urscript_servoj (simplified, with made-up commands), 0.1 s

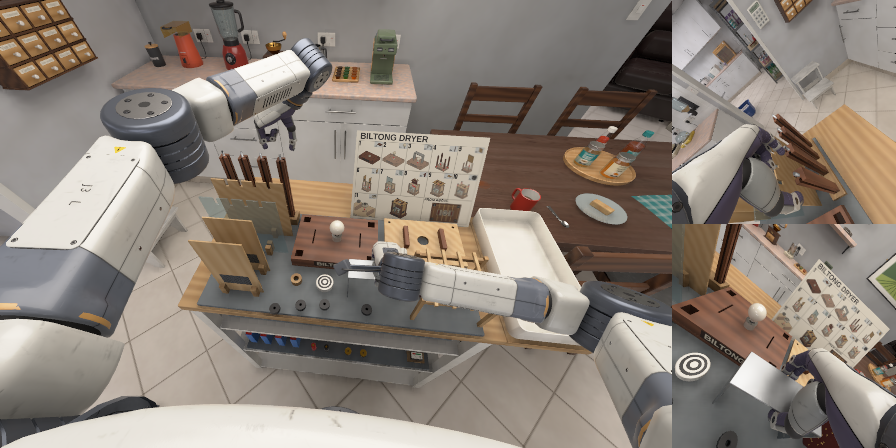R joints 53 34 -84 122 16 -89 85, 461 -64 121, 5 0 -100, 100 0 5, 40, tips 15 19 124, 24 75 125, 6 72 124, -10 40 63, -21 39 56. L joints 95 11 -96 43 65 -108 116, 703 226 316, -1 0 -100, 0 -100 0, 38, tips 15 -10 125, 15 -83 126, 6 -43 74, -10 -40 66, -22 -39 60. Torso joints 864. Base. Head 6 50. Camera 127 8 692, 64 7 -76, 11 -99 0
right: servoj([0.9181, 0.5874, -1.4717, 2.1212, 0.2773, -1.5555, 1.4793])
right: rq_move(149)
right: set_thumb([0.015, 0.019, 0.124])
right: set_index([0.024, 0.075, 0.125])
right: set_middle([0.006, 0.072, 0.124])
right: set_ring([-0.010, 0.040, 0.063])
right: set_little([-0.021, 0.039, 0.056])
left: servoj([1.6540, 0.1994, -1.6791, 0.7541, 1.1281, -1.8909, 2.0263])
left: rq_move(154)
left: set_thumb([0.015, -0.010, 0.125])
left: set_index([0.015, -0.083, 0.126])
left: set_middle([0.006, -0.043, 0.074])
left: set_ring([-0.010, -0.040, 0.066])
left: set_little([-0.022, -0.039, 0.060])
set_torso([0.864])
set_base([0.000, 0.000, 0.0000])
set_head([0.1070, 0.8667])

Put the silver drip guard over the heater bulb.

right: servoj([0.9185, 0.5879, -1.4710, 2.1228, 0.2776, -1.5558, 1.4791])
right: rq_move(191)
right: set_thumb([0.015, 0.024, 0.123])
right: set_index([0.023, 0.071, 0.125])
right: set_middle([0.006, 0.069, 0.124])
right: set_ring([-0.010, 0.040, 0.059])
right: set_little([-0.021, 0.039, 0.055])
left: servoj([1.6540, 0.2000, -1.6789, 0.7555, 1.1282, -1.8912, 2.0270])
left: set_thumb([0.016, -0.010, 0.125])
left: set_index([0.015, -0.084, 0.126])
left: set_little([-0.021, -0.039, 0.060])
set_base([0.000, 0.000, 0.0001])
